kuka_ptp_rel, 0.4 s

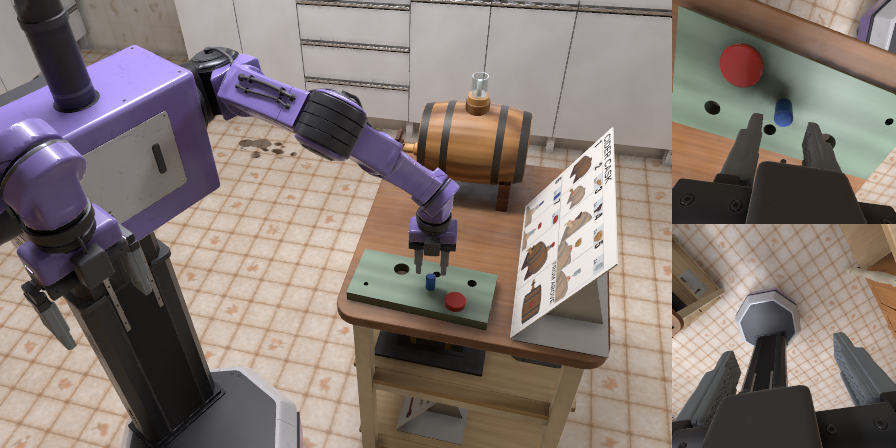R joints 150 51 63 115 -10 -117 97, 381 -186 535, 0 0 -100, 0 -100 0, 94. L joints 100 -6 -40 99 -108 47 26, 406 451 93, 0 0 -100, -83 -55 0, 42. Torso joints 828. Base. Camera 934 -327 1098, -53 51 -68, 74 67 -7

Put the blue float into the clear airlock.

R: PTP_REL {A1 0.08, A2 0.14, A3 -0.01, A4 0.13, A5 0.01, A6 -0.03, A7 0.04}
L: PTP_REL {A1 -3.05, A2 1.07, A3 0.95, A4 -2.77, A5 1.81, A6 -1.34, A7 -0.37}
